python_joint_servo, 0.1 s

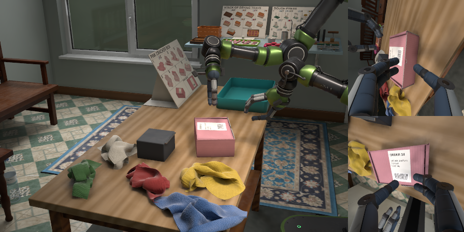R joints -5 24 75 59 -95 101, 563 -40 939, -2 31 -95, 5 -95 -31, 30, tips 0 -24 145, 12 23 147, -12 24 146. L joints -32 -13 118 5 -91 24, 417 17 911, 76 -23 -60, -63 -3 -78, 30, tips 0 24 145, 12 -23 147, -12 -23 147. Torso joints 668. Base. Camera 618 1442 1466, 7 -93 -37, -100 -6 -2
right.servo_j([-0.079, 0.421, 1.317, 1.024, -1.658, 1.758])
right.gripper.move(0.030)
right.move_thumb(0.000, -0.024, 0.145)
right.move_index(0.012, 0.023, 0.147)
right.move_middle(-0.012, 0.024, 0.146)
left.servo_j([-0.551, -0.229, 2.051, 0.089, -1.592, 0.420])
left.gripper.move(0.030)
left.move_thumb(0.000, 0.024, 0.145)
left.move_index(0.012, -0.023, 0.147)
left.move_middle(-0.012, -0.023, 0.147)
torso.move(0.668)
base.move(0.000, 0.000, 0.000)

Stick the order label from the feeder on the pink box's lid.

right.servo_j([-0.131, 0.498, 1.148, 1.015, -1.573, 1.706])
right.move_index(0.012, 0.023, 0.146)
right.move_middle(-0.012, 0.024, 0.147)
left.servo_j([-0.553, -0.228, 2.050, 0.088, -1.591, 0.421])
left.move_index(0.012, -0.023, 0.146)
